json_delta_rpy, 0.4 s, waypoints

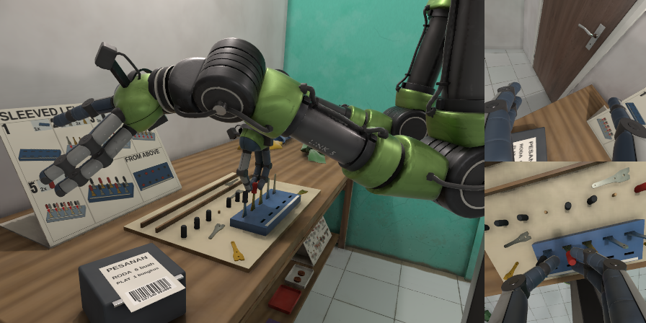R 436 49 97, 0 0 -100, -14 -99 0, 15, tips 0 -17 145, 12 16 146, -12 16 147. L 509 475 260, 65 57 -50, 75 -58 32, 126, tips 0 75 145, 12 -74 147, -12 -74 147. Base. Camera 109 739 364, 44 -86 -27, -88 -47 4

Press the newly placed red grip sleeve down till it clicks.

{"right": {"position": {"x": -0.8, "y": -10.6, "z": 12.2}, "rotation": {"roll": -0.1, "pitch": 0.1, "yaw": 5.4}, "grip": 0.16, "thumb": {"thumb_x": 0.0, "thumb_y": -2.3, "thumb_z": 0.3}, "index": {"index_x": 0.0, "index_y": 2.9, "index_z": 0.5}, "middle": {"middle_x": 0.0, "middle_y": 2.7, "middle_z": -0.3}}, "left": {"position": {"x": -0.1, "y": 0.2, "z": 0.0}, "index": {"index_x": 0.0, "index_y": -0.1, "index_z": 0.0}}, "base": {"forward": 0.2, "left": -0.1, "turn_left": 0.0}}
